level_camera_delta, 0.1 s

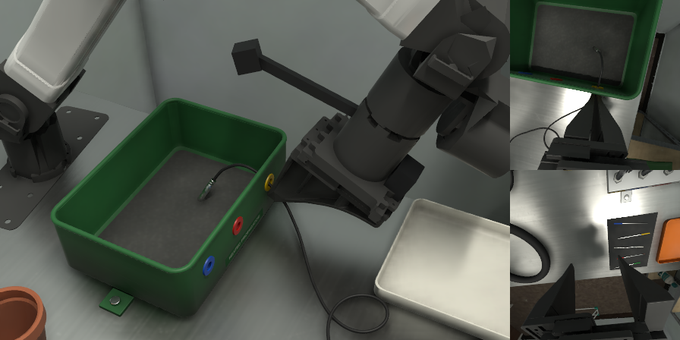R -142 357 -132, 0 100 1, 40 -1 92, 75. L 9 445 452, -43 90 5, 46 18 87, 2. Camera 1304, -2 68 73, 100 3 0

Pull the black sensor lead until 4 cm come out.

R500500500 L500500500500500500499
